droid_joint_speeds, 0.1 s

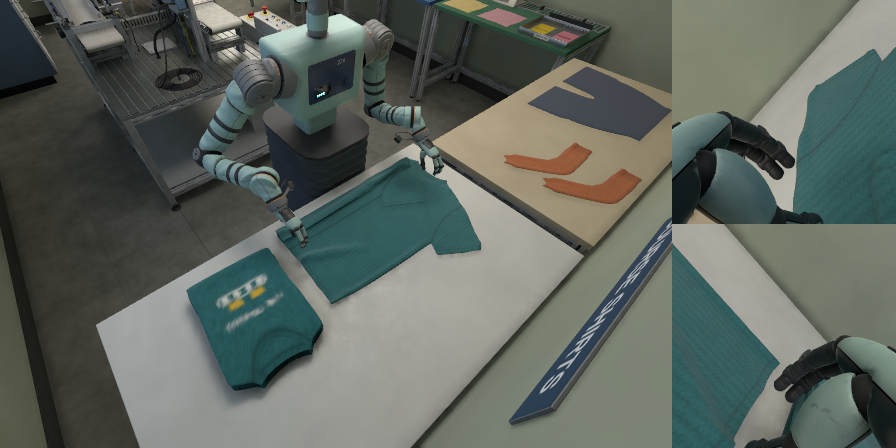R joints -20 38 4 132 42 -66 38, 347 -347 101, 21 0 -98, 98 0 21, 44, tips 12 11 104, 17 68 106, 3 68 106. L joints -7 13 -11 131 21 -81 39, 391 217 101, 25 0 -97, -97 0 -25, 40, tips 13 -13 104, 18 -66 105, 4 -66 105. Torso joints 316. Base. Camera 884 -634 928, -48 39 -78, 63 78 0

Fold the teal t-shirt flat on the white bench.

[0.61, 0.11, -0.14, -0.38, 0.34, -0.44, 0.20, 0.44, 0.000, 0.000, 0.000, 0.000, 0.000, 0.000, 0.000, 0.000, 0.000, 0.65, 0.07, -0.11, -0.56, 0.01, -0.08, 0.30, 0.49, 0.000, 0.000, 0.000, 0.000, 0.000, 0.000, 0.000, 0.000, 0.000, -0.008, 0.000, 0.000, 0.00]
